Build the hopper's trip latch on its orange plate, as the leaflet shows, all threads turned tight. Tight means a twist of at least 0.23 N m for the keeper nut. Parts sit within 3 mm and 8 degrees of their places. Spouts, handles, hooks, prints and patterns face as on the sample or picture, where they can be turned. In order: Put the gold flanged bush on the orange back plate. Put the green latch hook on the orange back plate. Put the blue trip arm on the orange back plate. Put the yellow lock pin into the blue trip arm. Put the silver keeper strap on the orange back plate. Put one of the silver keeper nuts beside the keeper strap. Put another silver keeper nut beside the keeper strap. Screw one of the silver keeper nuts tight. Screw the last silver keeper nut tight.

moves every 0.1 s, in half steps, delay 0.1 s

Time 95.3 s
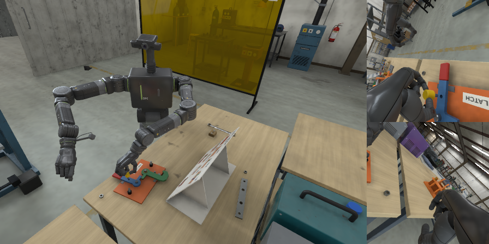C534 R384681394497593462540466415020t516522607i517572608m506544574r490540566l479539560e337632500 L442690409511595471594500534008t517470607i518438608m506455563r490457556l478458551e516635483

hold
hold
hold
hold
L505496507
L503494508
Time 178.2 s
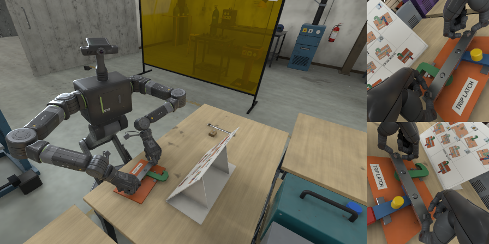C534 R448696392499600500595501531013t518527606i518566607m506543574r490540566l479540559e353637396 L468696439499600500426500567013t517473606i518433607m506457574r490459566l479461559e498636515

R500498506500406500500t500505500i500495500 L497498503501406499500t500495500i500505500
R502498504500410500500 L496500504500414500500e450500439
R503496505500428500500 L499498504500430500500e458478451
R500496506499452499500i501495500 L500496506501454499500i500499500
R499498504499478499500t500497500 L499498504500480500500t500502500i500501500
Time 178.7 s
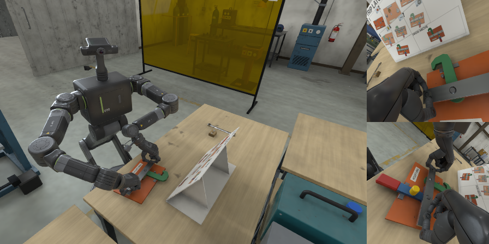C534 R449696393500600501549500587006t518531606i518562608m507543574r490540566l479540559e370643398 L467696438500600500400500499007t517469606i518438608m506457574r490459566l479461559e487636501

R499498504499502501500i500498500 L500498503500504500500t500500499i500503499m500500499r500500499
R499498501499528501500t500502499i500499499 L501498501500528500500t500496498i501507498m500500497r500500497l500500497
R499498499499556501500t500506498i500496497m500500497r500500497l500500498 L501498501500554500500t501493497i502508496e528480528
R499498499500576500500t501508497i501494496 L500498503500574500500i501507497m500500497r500500497
R497498500499588499500m500500497l500500497e420484490 L500498503500588500500t501493497i501507497m500500497r500500497l501499498e546476557
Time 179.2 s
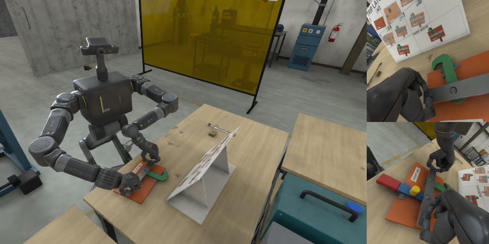C534 R449696393499600500567501574005t517531606i518560608m507543572r490540564l479540558e361643397 L468696439500600500403500523005t517469606i518440607m507457572r490459564l479461557e492633507

R497498500499592499500t501507497i502492496m500500497r500500497e425466494 L500498500499592501500m500500497l501499498
R496498502500586500500m500500497l501501498 L500498500499584501500i501508497m500500497r500500497l501499498
R497498503500576500500m500500497r500500497l501501498 L501498501499574501500m500500497r500500497l500500498
R497498503500572500500i501491496m500500497r500500497l500501498 L501498501500572500500e527490548
R497498506500570500500e490470499 L499500501499570499500m500500497r499500497l500500498
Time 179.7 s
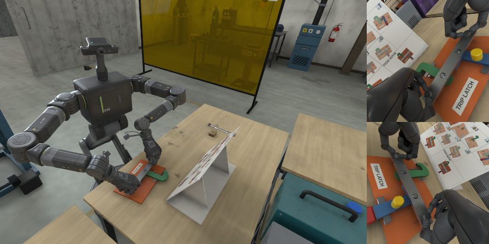C534 R448696392499600500600501506005t518532606i519561608m507543568r490540560l479541555e348635396 L468696438500600501446499584005t517468606i518440608m507457567r491459560l479460554e502629522

R497498506500570500500m500500497r500501497l500500498 L499500501499568501500
R497498506500570500500 L499500501500568503500
R499498504499568499500m500501497l500501498 L499500501500568500500m500499498r500499499l500499499
R499498504499566499500 L499500501499566499500
R499498504500564500500r499501499e538502499 L499500501500564500500
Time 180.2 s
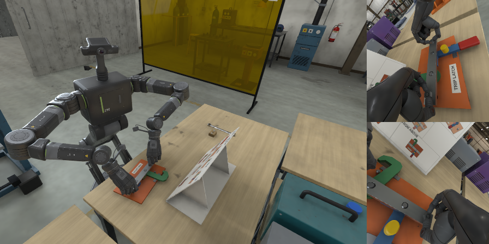C534 R447696392500600501584500445005t518532606i518561608m507544564r491541557l479541552e350634396 L468696438500600501507499600005t517468606i518440608m507456564r490459557l478459552e505627530

R500498506499564501500 L499500501500564500500m500499499r500499499l500499499
R500498506499566501500 L499500501497564500500
R500498506499566501500 L499500501497566500500e497564492
R500498506500568500500 L497498500500568500500t502493497r500498499e489584482
R500498506500582500500e576504511 L497500500500582500500e474592463
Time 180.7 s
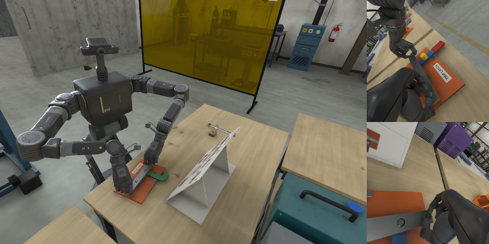C534 R447696393500600500538500407005t518532606i518561608m507544563r490542556l478542552e363635396 L468696438500600500562500579006t517468606i518440608m507455562r490458556l478458551e505638528

R500498506500596503500 L497500503500596500500
R502498507500594503500 L496500504500596500500
R502498507499584501500e574508523 L496500504500584500500
R500498506499560501500e556488518 L497500503500560500500
R502498504499536501500t500504498i502493496r500501499e535480512 L497500503501536499500t501495497i501506497
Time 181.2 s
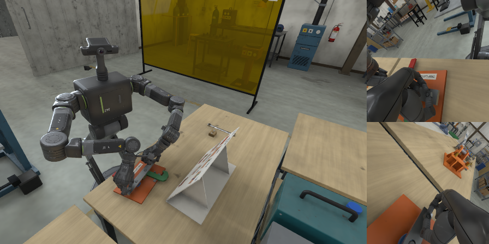C534 R447696393500600500461500408005t518533606i518561608m507544563r490542556l478542552e381636401 L467696437500600499599500513006t518468607i518440608m507455562r490457556l478458551e495646513

R502498504500510500500t500502499i501497499 L499500504501510499500t500498499i500502499
R500498503500486500500t500499500i500501500r500499500 L499500504501486499500t500501500i500499500
R501498501500458500500t500498500r500499500 L499500504501458499500
R500498500500434500500t500497501i499502500e455482484 L500500503500434500500t500503500i500498500
R500496500500416500500t500497500i500502500 L502498504500416500500t500503501i500497500
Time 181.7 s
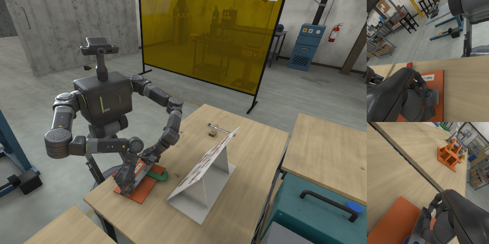C534 R447697393500600500472500404007t518531606i518562608m507544563r490542556l478542551e377632399 L467696438500600501597500524007t517469607i518439608m507455562r490457556l478458551e498647518

R500496500500406500500t499496500i499504500 L502498504500406500500t500505500i499495500
R500496500500406500500t500498500e421488486 L500496503499406499500t500503500e532476561
R499498499500416500500i500503499m500499502r500500502l500499501 L500496503497416500500
R500496500499422499500m500499506r500501504l500498503 L500496503499422501500t500499500m500501505r500502504l500502503
R500500500500424500500r500499504l500499502 L500500503500422503500m500502507l500501504e508490515
